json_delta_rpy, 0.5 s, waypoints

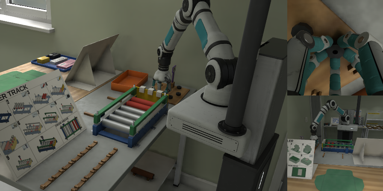R 525 -346 29, 0 0 -100, 100 -4 0, 23, tips 0 -19 146, 18 -6 146, 12 16 147, -11 15 146, -18 -7 147. Base. Camera -289 1046 756, 51 -75 -42, -81 -58 7

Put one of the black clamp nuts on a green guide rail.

{"arm": {"position": {"x": -7.7, "y": 24.1, "z": 74.4}, "rotation": {"roll": 0.0, "pitch": 0.0, "yaw": 10.1}, "grip": 0.05, "thumb": {"thumb_x": 0.0, "thumb_y": 27.9, "thumb_z": -20.0}, "index": {"index_x": -38.3, "index_y": 11.1, "index_z": -32.5}, "middle": {"middle_x": -24.0, "middle_y": -31.5, "middle_z": -32.6}, "ring": {"ring_x": 23.7, "ring_y": -31.4, "ring_z": -32.6}, "little": {"little_x": 36.8, "little_y": 15.6, "little_z": -32.7}}, "base": {"forward": -0.3, "left": -0.1, "turn_left": 0.0}}
